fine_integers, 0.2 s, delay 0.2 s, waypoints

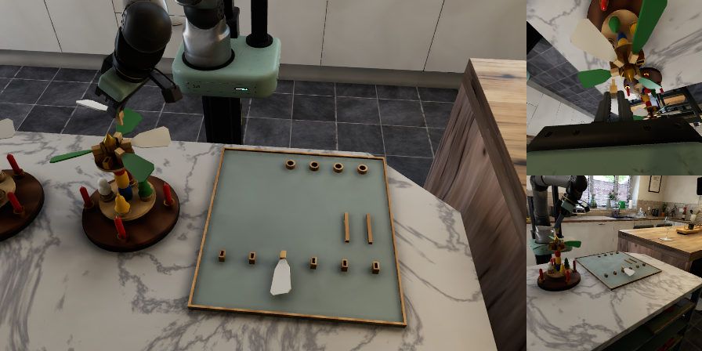R 617 -59 1146, -16 -47 -87, 94 -33 1, 11. Base. Camera 1302 287 1699, -69 -6 -72, -9 100 0
61673,-5910,114570,22674,15988,-6002,1078,0,0,0

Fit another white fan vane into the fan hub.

62409,-9472,112224,24938,13058,-6715,0,0,55,0
